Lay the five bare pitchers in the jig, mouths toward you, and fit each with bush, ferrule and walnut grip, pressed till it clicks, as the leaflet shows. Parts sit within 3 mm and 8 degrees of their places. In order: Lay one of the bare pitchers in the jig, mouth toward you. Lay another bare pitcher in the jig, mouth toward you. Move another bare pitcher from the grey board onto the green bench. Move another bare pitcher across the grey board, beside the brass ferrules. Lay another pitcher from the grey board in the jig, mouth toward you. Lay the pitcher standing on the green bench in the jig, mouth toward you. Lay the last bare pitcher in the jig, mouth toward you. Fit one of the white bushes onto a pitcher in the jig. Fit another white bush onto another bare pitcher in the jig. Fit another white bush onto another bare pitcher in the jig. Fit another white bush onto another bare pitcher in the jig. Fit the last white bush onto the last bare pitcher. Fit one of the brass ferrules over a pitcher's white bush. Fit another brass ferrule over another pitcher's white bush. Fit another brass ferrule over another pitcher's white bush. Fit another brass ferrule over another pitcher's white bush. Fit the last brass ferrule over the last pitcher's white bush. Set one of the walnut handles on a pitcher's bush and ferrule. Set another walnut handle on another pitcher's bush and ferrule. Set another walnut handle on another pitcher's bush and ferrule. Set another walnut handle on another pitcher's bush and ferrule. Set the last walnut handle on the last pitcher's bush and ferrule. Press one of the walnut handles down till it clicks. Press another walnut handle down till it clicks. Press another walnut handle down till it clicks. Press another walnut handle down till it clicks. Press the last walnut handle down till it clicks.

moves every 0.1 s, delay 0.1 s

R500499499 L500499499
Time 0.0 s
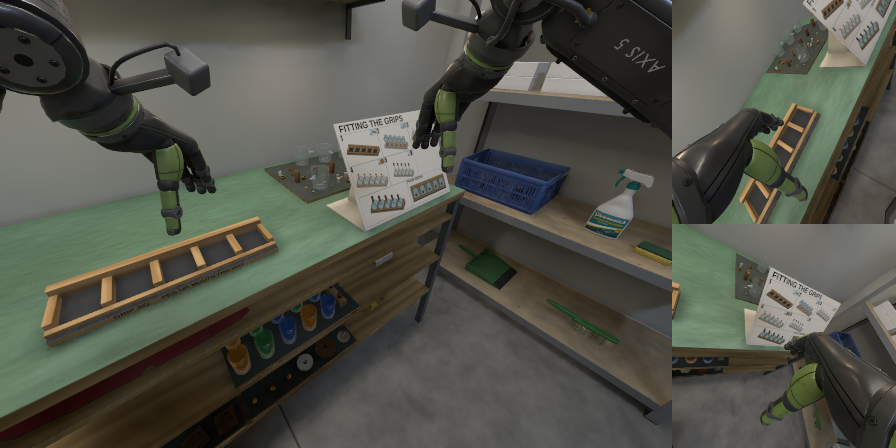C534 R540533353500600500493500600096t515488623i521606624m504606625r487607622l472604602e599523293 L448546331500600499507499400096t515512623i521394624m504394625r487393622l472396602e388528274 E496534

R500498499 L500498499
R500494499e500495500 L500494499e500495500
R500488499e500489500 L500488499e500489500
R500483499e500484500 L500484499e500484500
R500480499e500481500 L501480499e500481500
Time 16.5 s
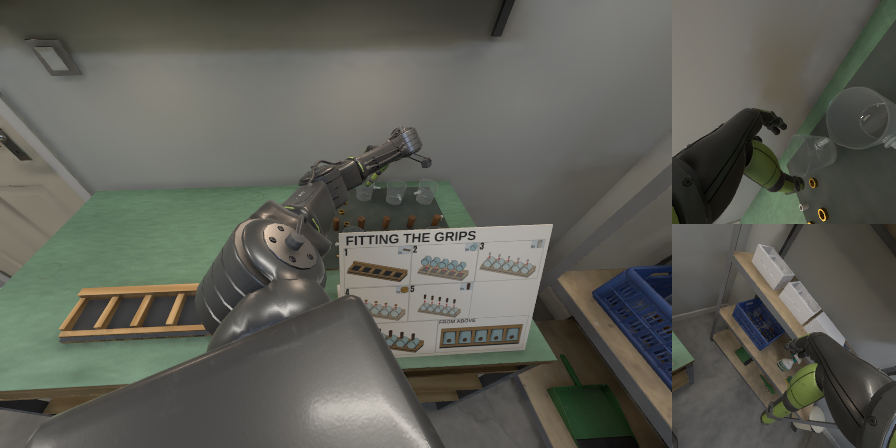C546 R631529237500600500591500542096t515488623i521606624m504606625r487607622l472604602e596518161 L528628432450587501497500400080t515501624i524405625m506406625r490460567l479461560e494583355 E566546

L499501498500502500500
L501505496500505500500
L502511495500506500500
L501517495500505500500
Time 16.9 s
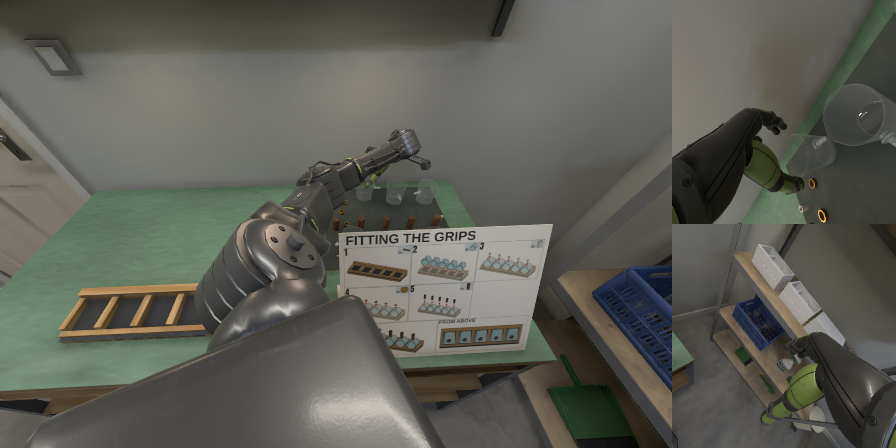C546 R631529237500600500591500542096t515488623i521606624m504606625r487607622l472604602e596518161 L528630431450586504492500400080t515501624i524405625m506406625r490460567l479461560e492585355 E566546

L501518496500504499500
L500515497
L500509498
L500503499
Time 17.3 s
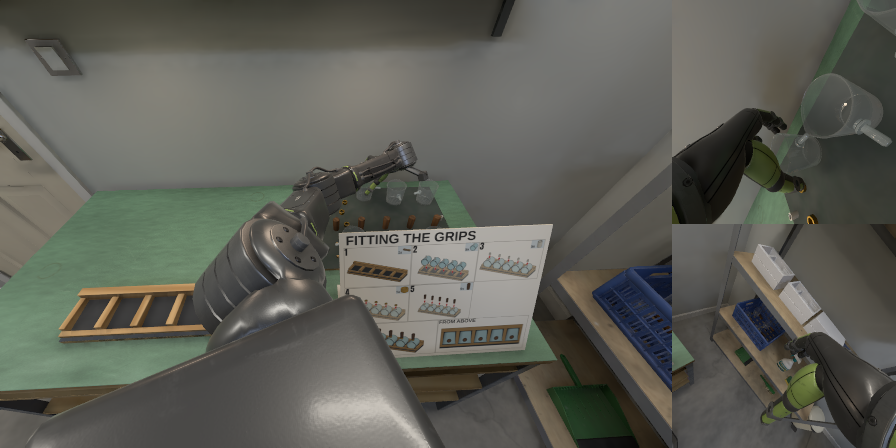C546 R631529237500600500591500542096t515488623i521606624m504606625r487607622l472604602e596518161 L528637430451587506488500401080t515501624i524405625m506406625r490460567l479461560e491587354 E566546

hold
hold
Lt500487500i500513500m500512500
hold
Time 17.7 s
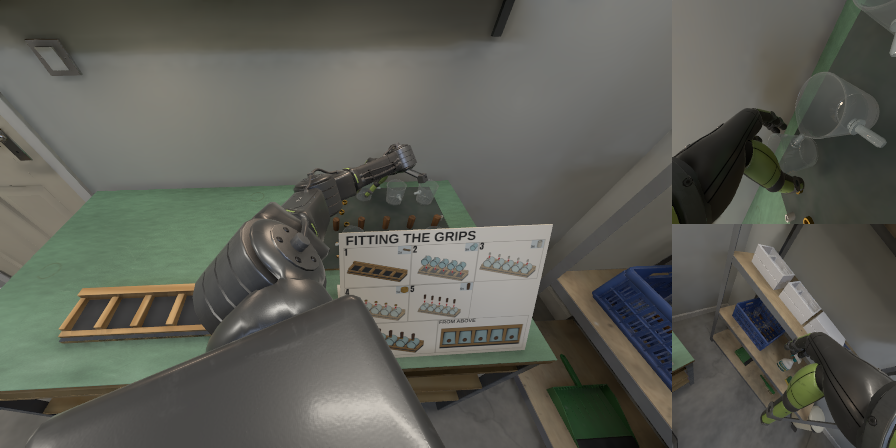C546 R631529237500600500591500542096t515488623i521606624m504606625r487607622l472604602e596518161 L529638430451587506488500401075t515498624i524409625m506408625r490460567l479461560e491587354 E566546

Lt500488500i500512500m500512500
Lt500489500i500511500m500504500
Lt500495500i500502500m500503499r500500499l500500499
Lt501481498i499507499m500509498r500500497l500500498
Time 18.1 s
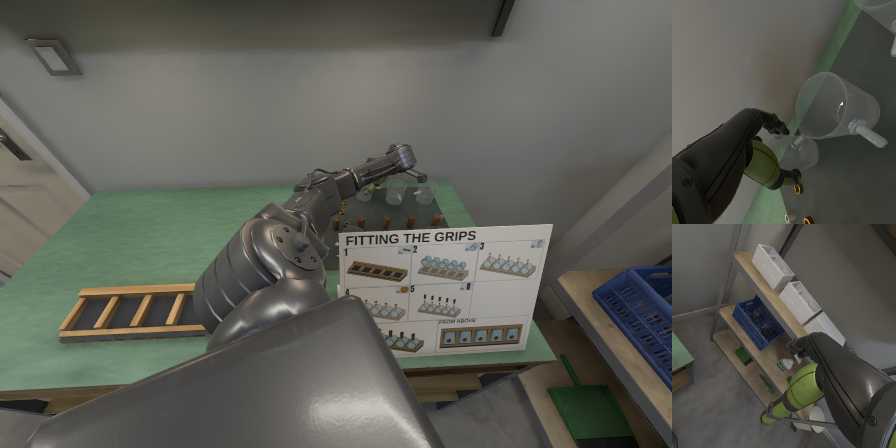C546 R631529237500600499591500542096t515488623i521606624m504606625r487607622l472604602e596518161 L529638430451587506488500401056t515489625i524420625m506416626r490460566l479461560e491587354 E566546

Lt502469494i498513498m500516496l501500497
Lt502466492i498515498m500517496r500500497
Lt502465491i498518497m500520495r500500497l501499497
Lm499521495r500500497
Lr500500497l500500498
Lr500500497l500500498
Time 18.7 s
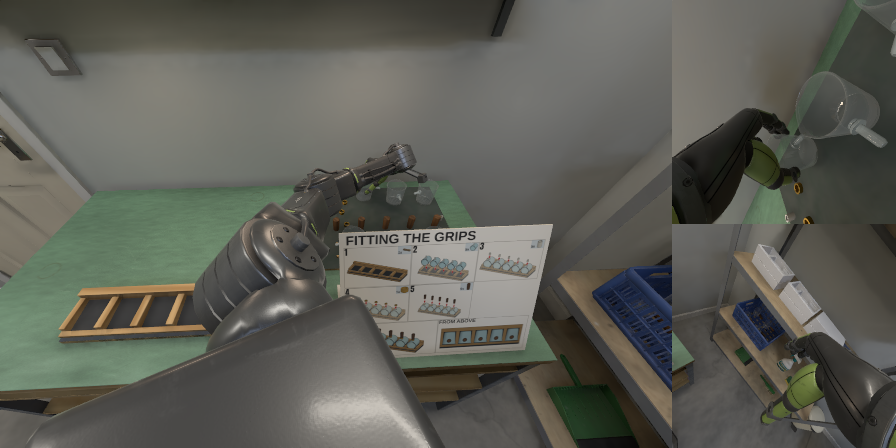C546 R631529237500600499591500542096t515488623i521606624m504606625r487607622l472604602e596518161 L529638430451587506488500401053t515486624i524421625m506417625r490460561l479460555e491587354 E566546

hold
L499493499r500499497l500499498
L499484499
L499473499
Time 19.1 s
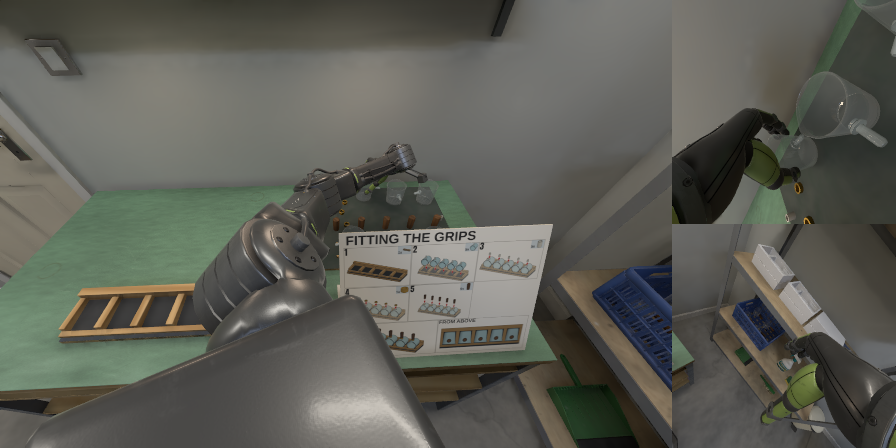C546 R631529237500600499591500542096t515488623i521606624m504606625r487607622l472604602e596518161 L528637430451587506488500401052t515486624i524421625m505417625r490460558l479460553e490587354 E566546

L500463498r499499499l500499499
L500456498
L499452498
L499454499r500498499l500499499
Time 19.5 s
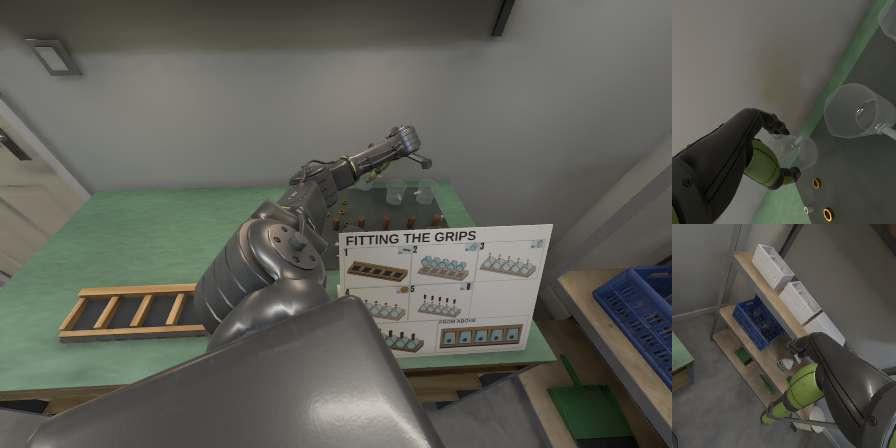C546 R631529237500600499591500542096t515488623i521606624m504606625r487607622l472604602e596518161 L529620430451587506488500401052t515486624i524421625m505417625r490459557l478459552e489581356 E566546

L499460499
L499469498
L499478498
L500486499
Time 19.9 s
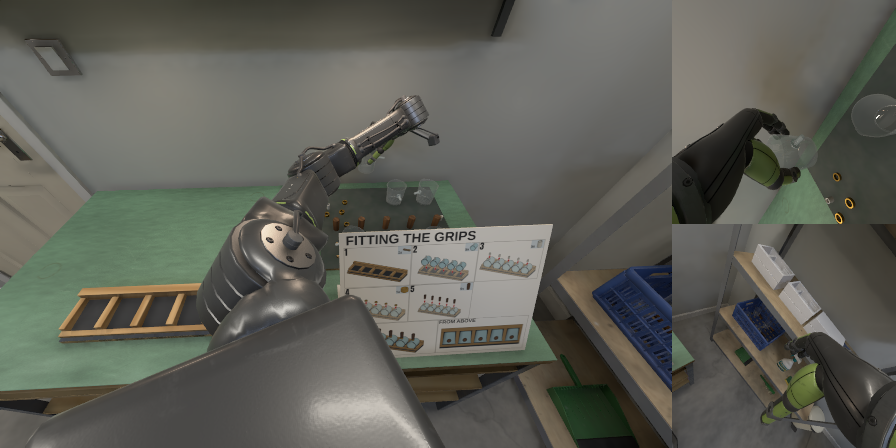C546 R631529237500600500591500542096t515488623i521606624m504606625r487607622l472604602e596518161 L528605430451587506488500401052t515486624i524421625m505417625r490457556l478458551e489576358 E566546

hold
hold
hold
L499498498 B500500501
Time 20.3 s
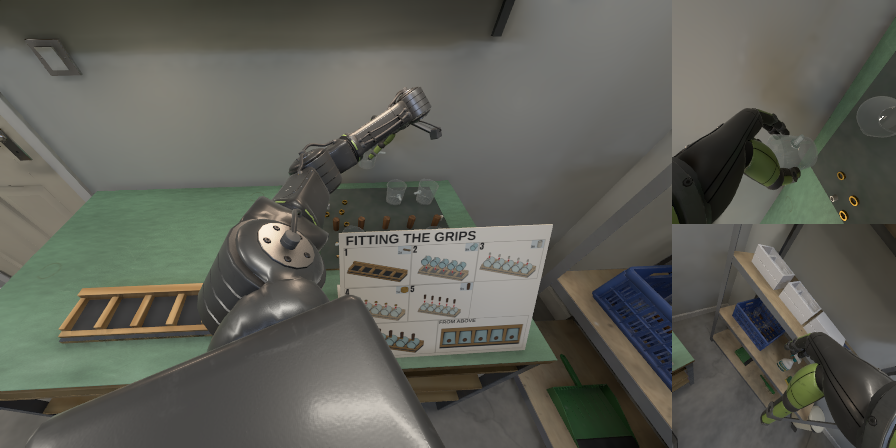C546 R631529237500600499591500542096t515488623i521606624m504606625r487607622l472604602e596518161 L529603430451587506488500401052t515486624i524421625m505417625r490457556l478458551e490576358 E566546

L499498498 B502496507
B506490519
B511482533
B516476545
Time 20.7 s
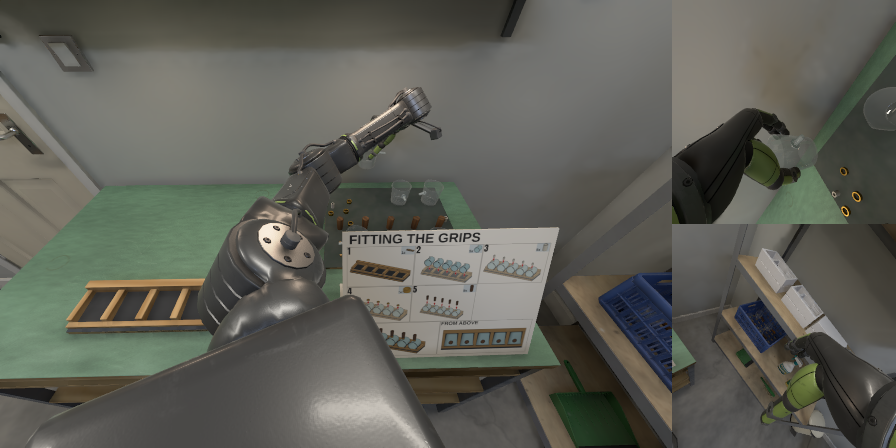C546 R631528237500600499591500542096t515488623i521606624m504606625r487607622l472604602e597518160 L529603430451587505488500401052t515486624i524421625m505417625r490457556l478458551e492576357 E566546

B520471555
B522466564
Lt501465491m501520496 B524463570
B526462573
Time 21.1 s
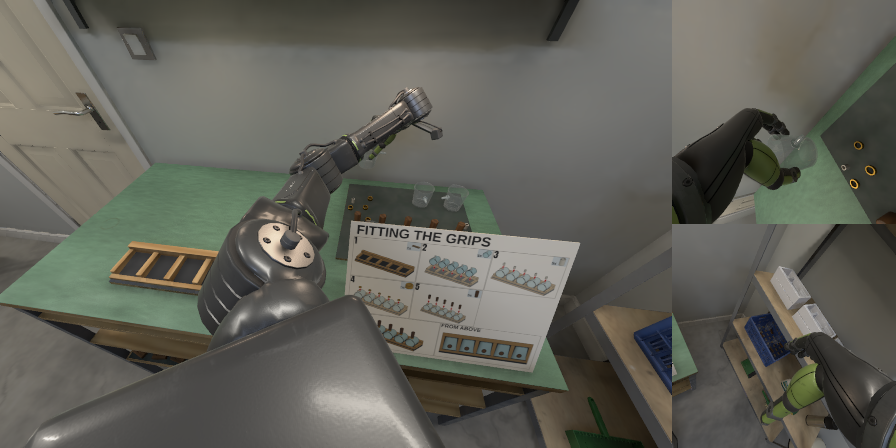C546 R631529237500600500591501542096t515488623i521606624m504606625r487607622l472604602e596518161 L529603430451587506488500401052t515486625i524421625m506417625r490457556l478458551e490576358 E566546

B526462573
B525463571
B524466567
B521469560
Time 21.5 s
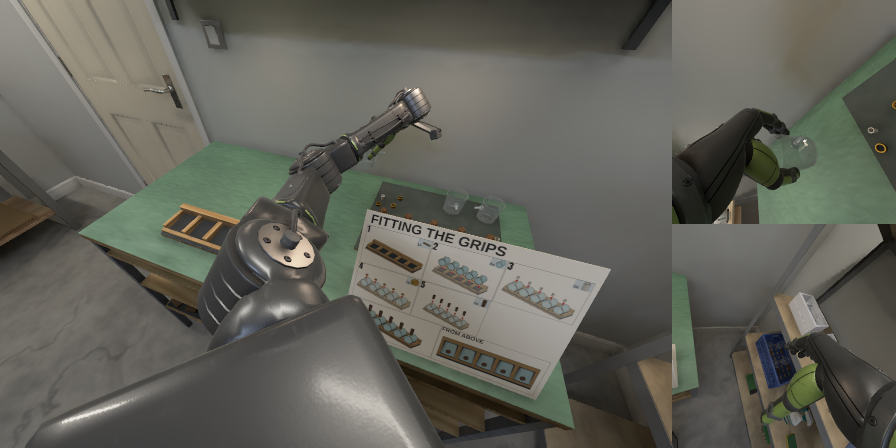C546 R631529238500600500591501542096t515488623i521606624m504606625r487607622l472604602e596518161 L529603431451587506488500401052t514486624i524421625m507417626r490457556l478458551e490576359 E566546

B517474550
B513479539
B509486526
B504493513
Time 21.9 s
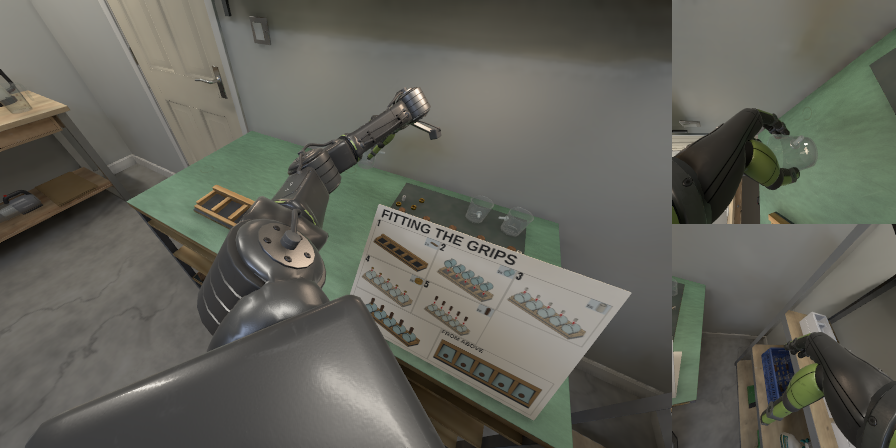C546 R630529237500600500591501542096t515488623i521606624m504606625r487607622l472604602e595518161 L528603431451587506488500401052t514486624i524421625m507417626r490457556l478458551e489576359 E566546

hold
hold
hold
hold
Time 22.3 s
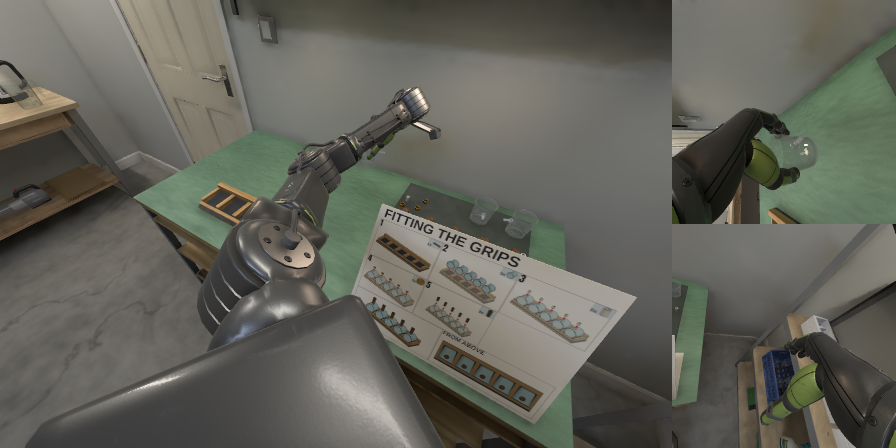C546 R631529237500600499591500542096t515488623i521606624m504606625r487607622l472604602e596518160 L528603430451587506488500401052t514486624i524421625m507417626r490457556l478458551e490576358 E566546

Lt504465491m499520495
hold
hold
hold
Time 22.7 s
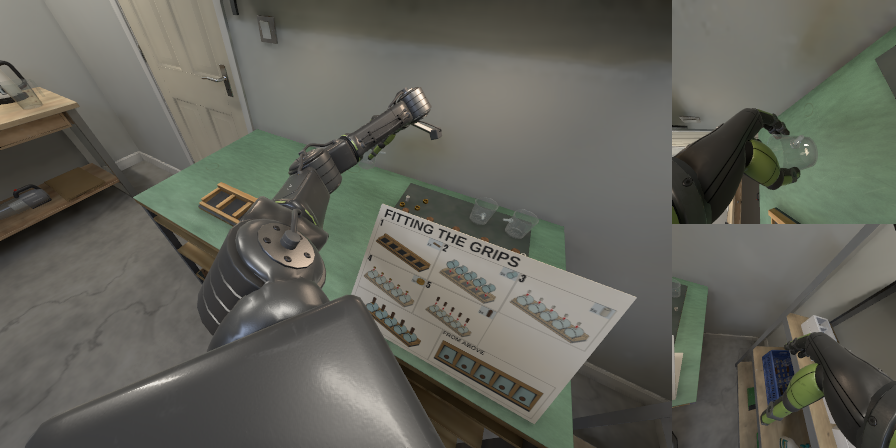C546 R631529237500600500591501542096t515488623i521606624m504606625r487607622l472604602e595518161 L529603430451587506488500401052t515486625i524421625m506417626r490457556l478458551e490576358 E566546

L499498499
hold
Le505505498
Le507509496
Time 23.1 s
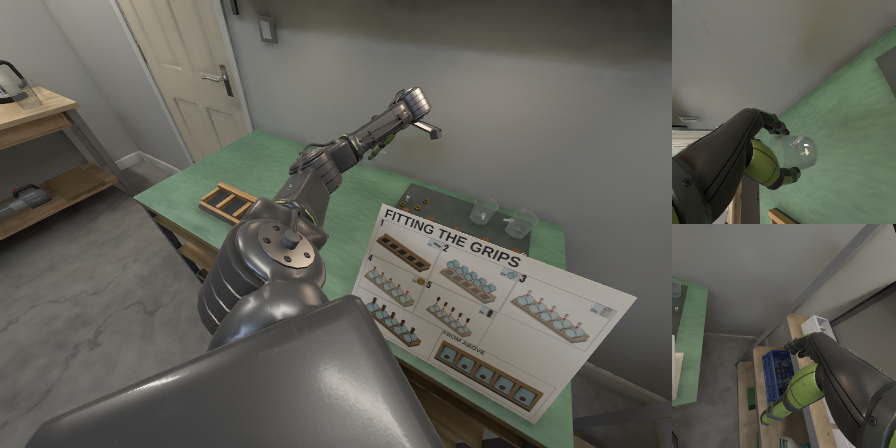C546 R631529237500600499591500542096t515488623i521606624m504606625r487607622l472604602e596518161 L529603430451587506488500401052t515486625i524421625m506417626r490457556l478458551e491577358 E566546

L498499497501499499500
L493500496503497497500
L486500495506494494500e483510498
R499499498 L478502492509490491500e472512497
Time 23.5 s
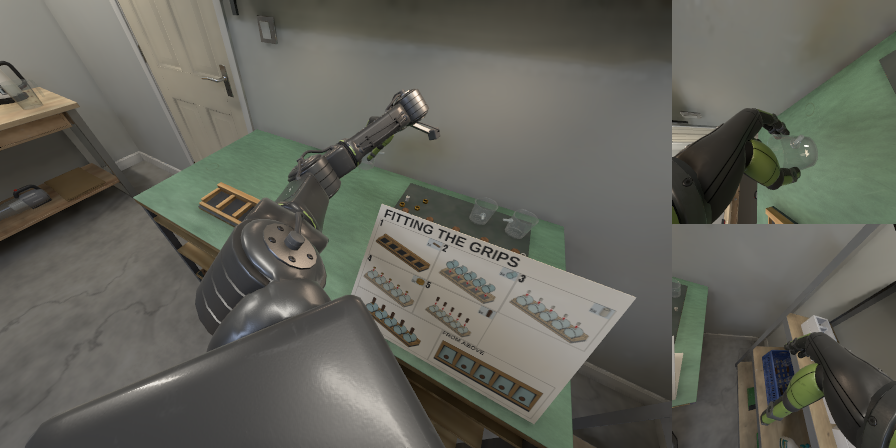C546 R631529237500600499591501542096t515488623i521606624m504606625r487607622l472604602e595518161 L526604429455589508493505400052t515486625i524421625m506417626r490457556l478458551e487581357 E566546

L472504489511486488500e461509496
L469504487513484485500
L468505486514484484500
L469505486514485485500e456499491
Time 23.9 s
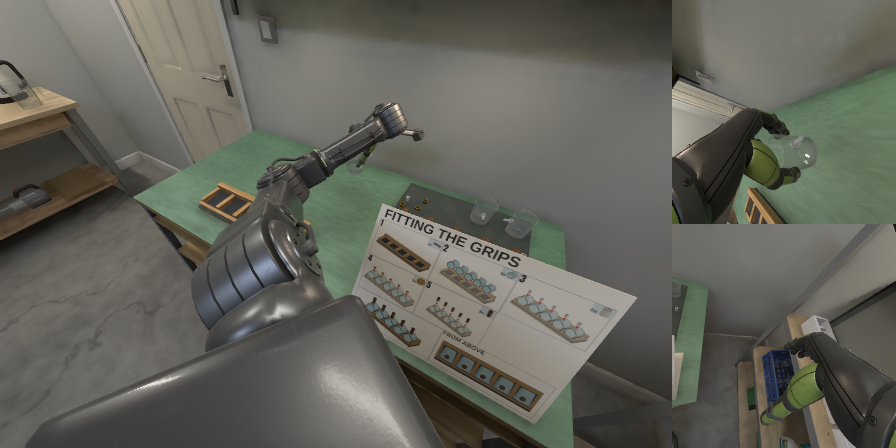C546 R631529237500600500591500542096t515488623i521606624m504606625r487607622l472604602e596518161 L514606425472594518517524404052t515486625i524421625m506417626r490457556l478458551e468583354 E566546

L471505485513487486500e461502488
L471506483512488484500e466519479
L467507480513487482500
L464508477514487482500
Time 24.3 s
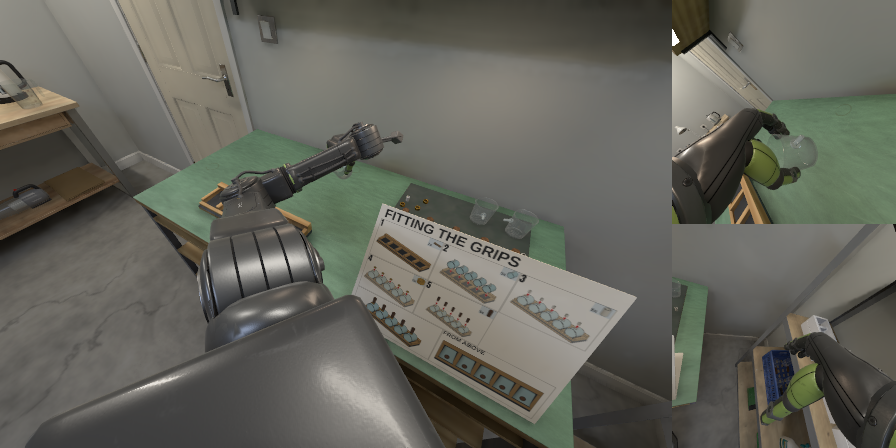C546 R631529237500600500591501542096t515488623i521606624m504606625r487607622l472604602e596518161 L503609418491594534542535416052t515486625i524421625m506417626r490457556l478458551e451591345 E566546

L463509475515487481500
L461511472514488479500e474539446
L460511468513489478500e475535438
L460511465512490477500e478531430
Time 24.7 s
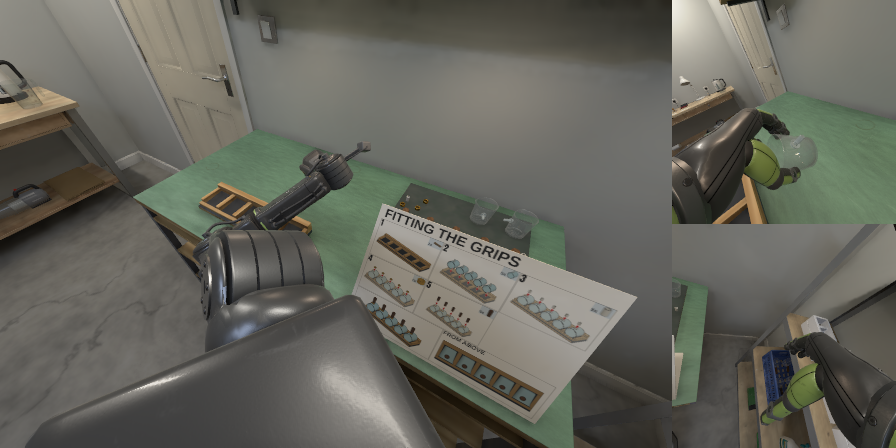C546 R631529237500600500591500542096t515488623i521606624m504606625r487607622l472604602e596518161 L487613407512584554566533433052t515486625i524421625m506417626r490457556l478458551e440608321 E566546

L461512462511492476500e482525422
L461512460510493475500e486518417
L462512459508494475500e491509415
L465511460506495476500e496500420
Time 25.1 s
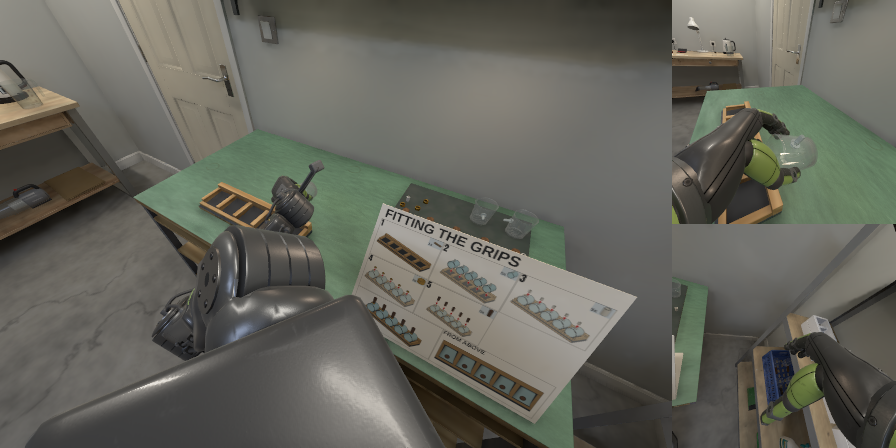C546 R631529238500600500591500542096t515488623i521606624m504606625r487607622l472604602e596518162 L471618391535566567582513444052t515486625i524421625m506417626r490457556l478458551e434616285 E566546

L469510464504496478500e498492430
L476515471503497483500e497486446
L483522480502498488500e494483463
L490523489501499493500e494487479
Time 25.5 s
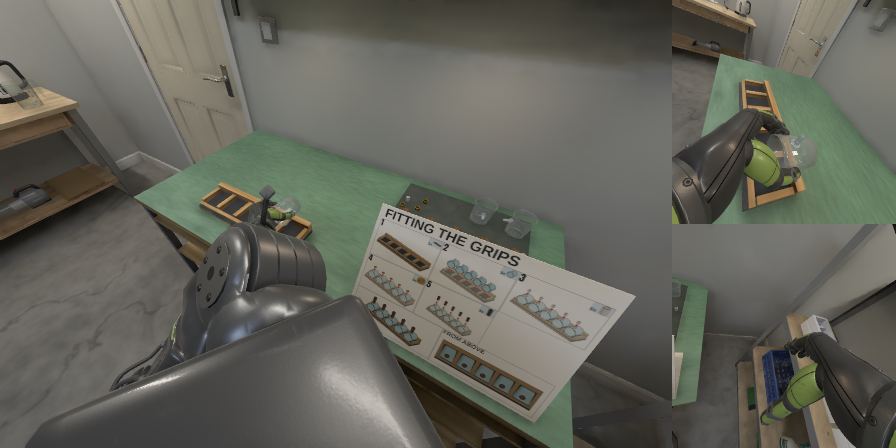C546 R631529238500600500591500542096t515488623i521606624m504606625r487607622l472604602e596518162 L460624379547551572586493449052t515486625i524421625m506417626r490457556l478458551e432610261 E566546

L497517496500500497500e497494492
L500510499e497497499
L500506500e496497501
Le497497502
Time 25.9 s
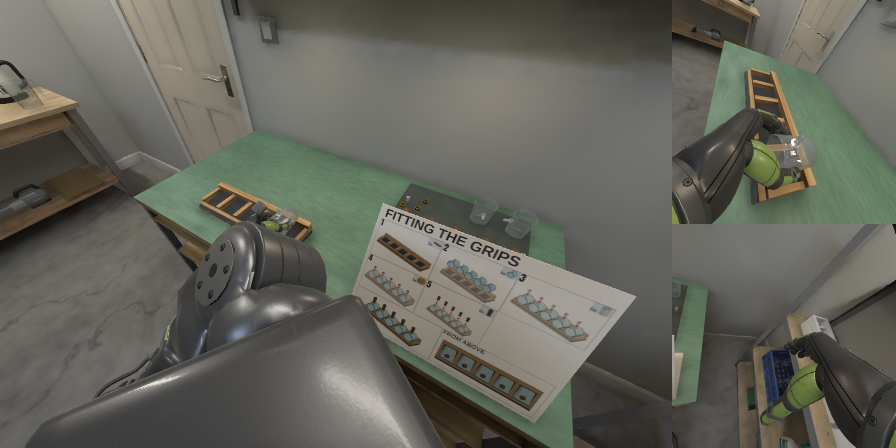C546 R631529238500600500591500542096t515488623i521606624m504606625r487607622l472604602e596518162 L459630377549550572585491449052t515486625i524421625m506417626r490457556l478458551e430608259 E566546

hold
hold
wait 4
L501500501
hold
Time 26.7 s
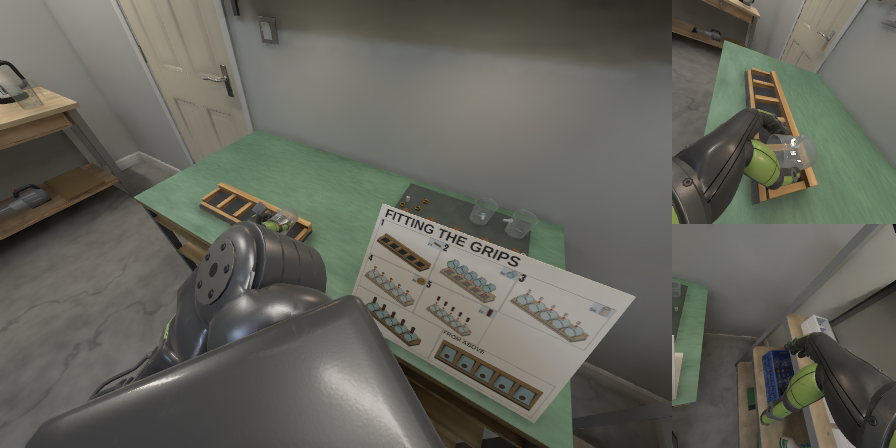C546 R631529238500600500591500542096t515488623i521606624m504606625r487607622l472604602e596518162 L460630378549550572585491449052t515486625i524421625m506417626r490457556l478458551e430608260 E566546

hold
L500500500
L502502500502501499500e500500498
L504505500504503498500e500500497
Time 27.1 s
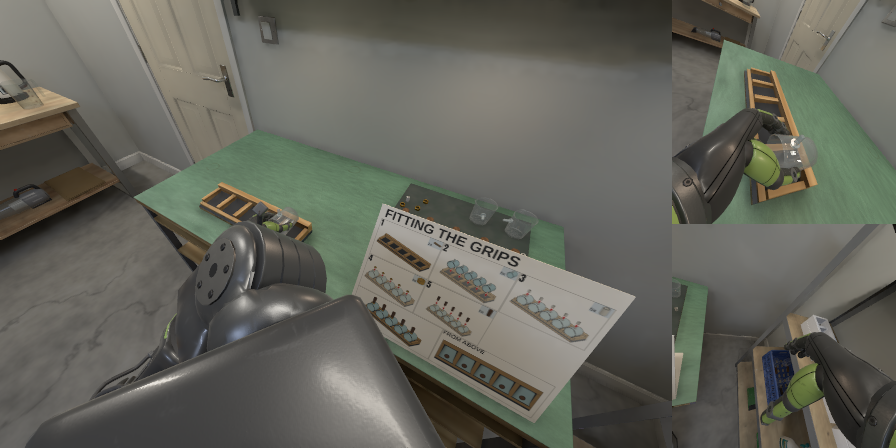C546 R631529238500600500591500542096t515488623i521606624m504606625r487607622l472604602e596518162 L460631378549549572585491448052t515486625i524421625m506417626r490457556l478458551e430608259 E566546

L504509500e500499498
L503512500502501499500e499499500
L502511500e499499501
L502508500e499500502
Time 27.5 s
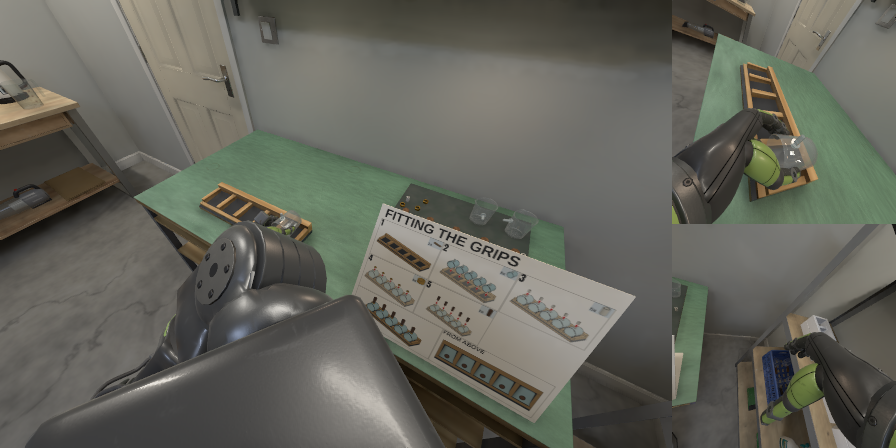C546 R631529238500600500591500542096t515488623i521606624m504606625r487607622l472604602e596518162 L462635378552545573583492446052t515486625i524421625m506417625r490457556l478458551e430608259 E566546

L501504501
Lt502465491
hold
hold
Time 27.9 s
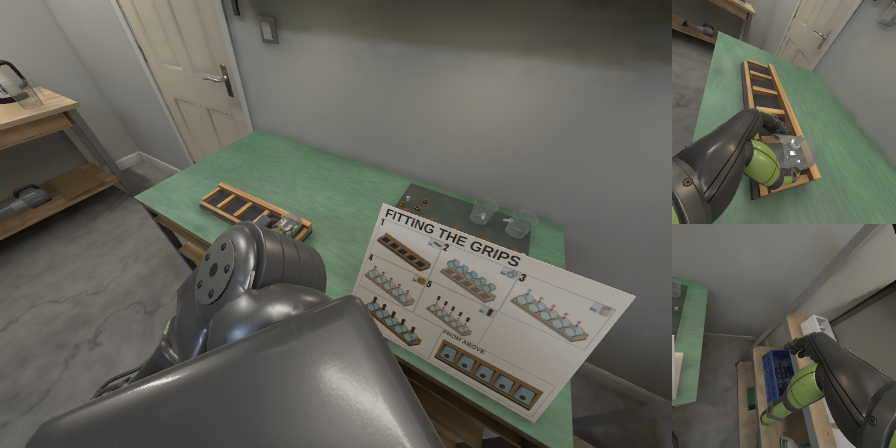C546 R631529238500600500591500542096t515488623i521606624m504606625r487607622l472604602e596518162 L462637378552545573584492446052t515486625i524421625m506417625r490457556l478458551e430608260 E566546

L501500501
L501502501e498499501
L501504500e497497502
L501505501e496497502
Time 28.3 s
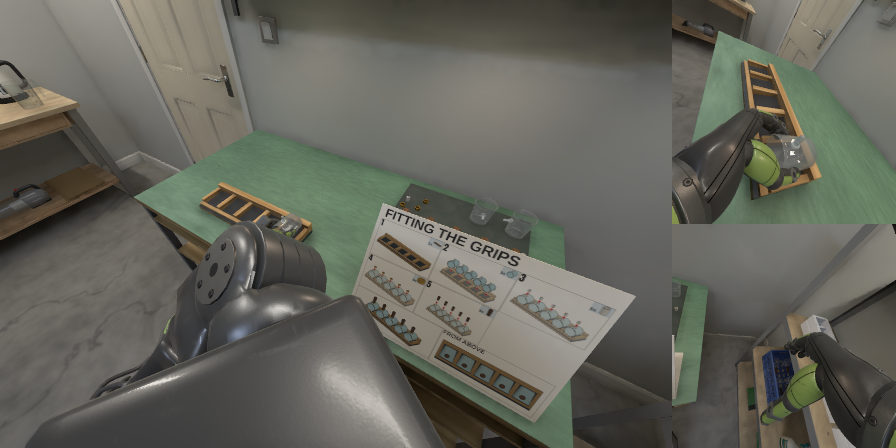C546 R631529238500600500591500542096t515488623i521606624m504606625r487607622l472604602e596518162 L462638378552545573584492446052t515486625i524421625m506417625r490457556l478458551e430608260 E566546

L500505501e498499502
L500504501
L501502500
L500499500
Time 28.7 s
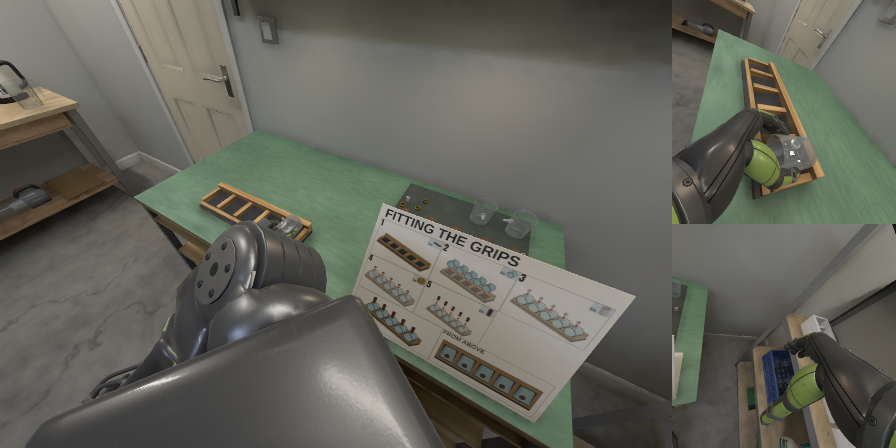C546 R631529238500600500591500542096t515488623i521606624m504606625r487607622l472604602e597518162 L462639378552545573584492446052t515486625i524421625m506417625r490457556l478458551e429607261 E566546

L500501500
L500501501
hold
hold
hold
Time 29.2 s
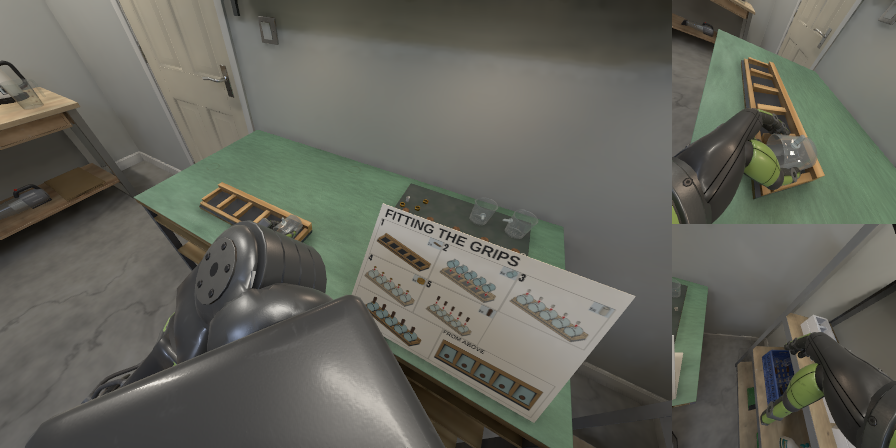C546 R631529238500600500591500542096t515488623i521606624m504606625r487607622l472604602e596518162 L461639378552545573583492446052t515487625i524421625m506417625r490457556l478458551e429607261 E566546

L500500500
L499498499
hold
Lt501473494i499513498m500515497
Lt500491499i500504499m500505499
Lt500501500i500499500m500499500
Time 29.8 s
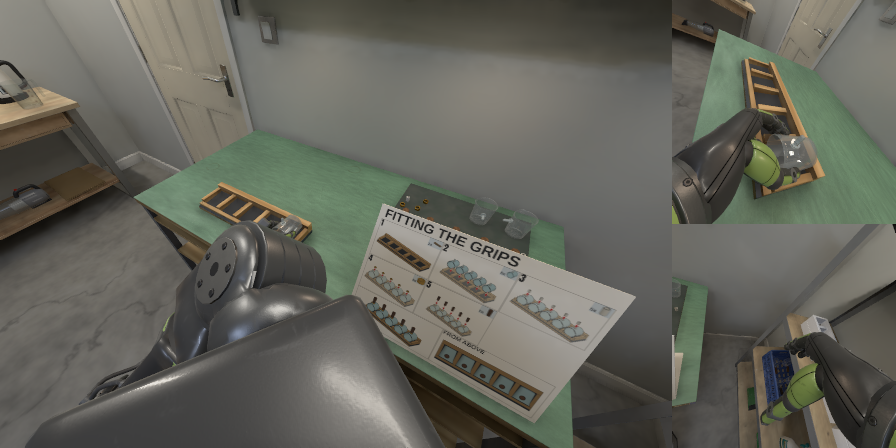C546 R631529238500600500591500542096t515488623i521606624m504606625r487607622l472604602e596518162 L461639378552546572583492446053t515487624i524421625m506417625r490457556l478458551e429607260 E566546

Lt501503500i500496500m500497500
Lt501504500i500495500m500495500
Lt501505500i500495500m500495500r500502504l501502503
Lt500502500i500498500m500499500r500501504l501503504
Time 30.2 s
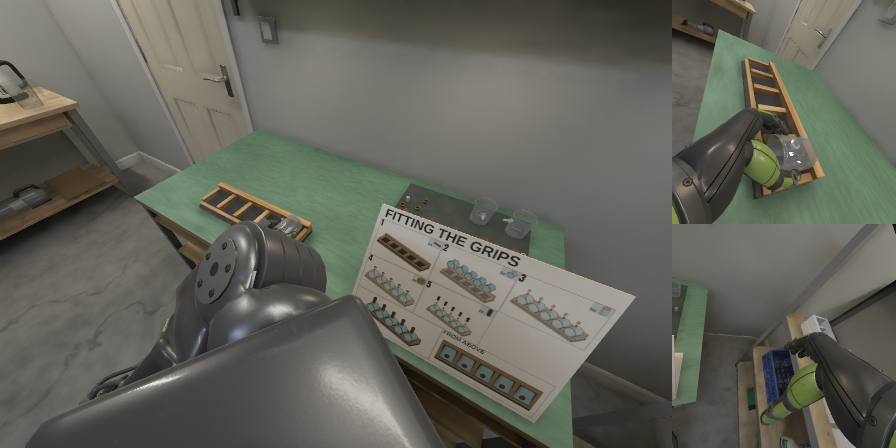C546 R631529238500600500591500542096t515488623i521606624m504606625r487607622l472604602e596518162 L461639378552545572583492446061t515491624i524417625m506413625r490457556l478458551e429607260 E566546

Lm500504500r500502507l500501504
Lt500498500l500501502
Lr500500503l500500502
Lr500500502
